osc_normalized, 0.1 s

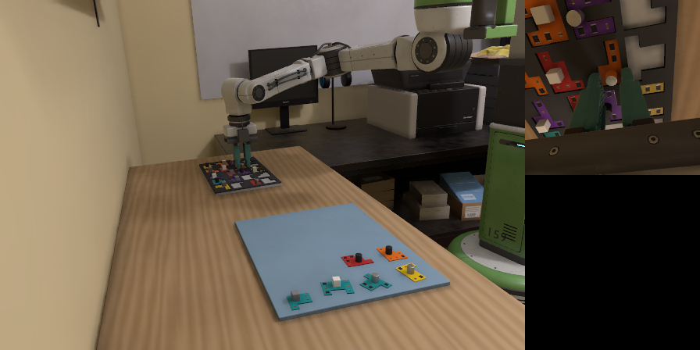R 737 -377 27, 0 0 -100, -99 16 0, 21. Base. Camera 1226 793 404, -41 -86 -32, -89 45 -6

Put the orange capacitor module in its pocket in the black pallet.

[0.000, 0.000, 0.000, 0.000, 0.000, 0.000, 0.56, 0.000, 0.000, 0.000]
